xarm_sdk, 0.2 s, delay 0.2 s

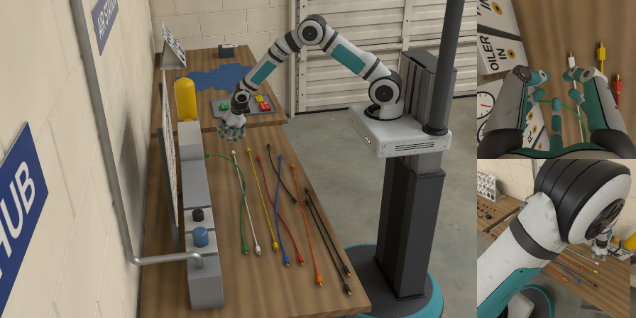R 644 -331 121, 24 -29 -93, -35 87 -36, 45, tips 0 -30 146, 29 -9 147, 18 25 147, -18 25 147, -28 -9 147. Base. Camera 805 1659 1118, -9 -87 -49, -99 13 -5
arm.set_servo_cartesian([643.7, -330.8, 120.6, -158.9, 6.3, -155.8])
arm.set_gripper_position(242)
arm.move_thumb(0.0, -30.0, 146.5)
arm.move_index(28.8, -9.1, 146.8)
arm.move_middle(17.8, 24.8, 146.8)
arm.move_ring(-18.2, 24.8, 146.8)
arm.move_little(-28.4, -9.4, 146.7)
base.move(0.0, 0.0, 0.0)

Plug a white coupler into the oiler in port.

arm.set_servo_cartesian([634.8, -349.7, 97.3, -170.3, 1.2, -175.8])
arm.set_gripper_position(243)
arm.move_thumb(0.0, -30.4, 146.9)
arm.move_index(28.5, -8.9, 146.7)
arm.move_middle(17.9, 24.9, 147.0)
arm.move_ring(-18.2, 24.9, 147.0)
arm.move_little(-28.8, -9.3, 146.6)
base.move(0.1, 0.0, 0.0)
